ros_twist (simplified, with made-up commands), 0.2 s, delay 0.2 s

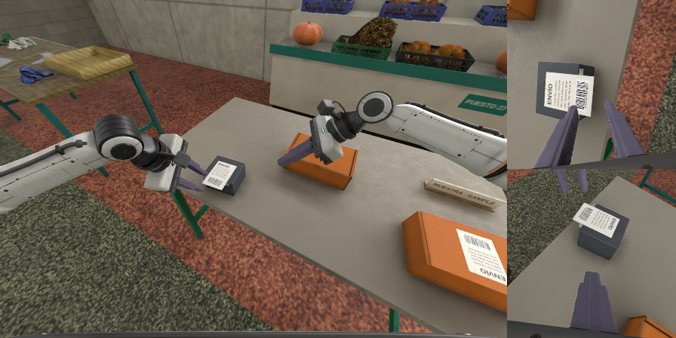R 527 -90 167, 13 64 -76, 99 -9 10, 0. L 484 161 132, 36 -26 -90, -91 12 -40, 40. Base. Head 0 48. Camera 149 0 554, 67 0 -74, 0 -100 0

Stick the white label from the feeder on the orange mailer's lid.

right_twist: {linear: {x: 0.000, y: 0.000, z: 0.000}, angular: {x: 0.00, y: 0.00, z: 0.00}}
right_gripper: {position: 0.000}
left_twist: {linear: {x: 0.001, y: -0.014, z: 0.000}, angular: {x: 0.10, y: -0.67, z: -0.19}}
left_gripper: {position: 0.040}
cmd_vel: {linear: {x: 0.000, y: 0.000}, angular: {z: 0.00}}
head: {pan: 0.00, tilt: 0.00}
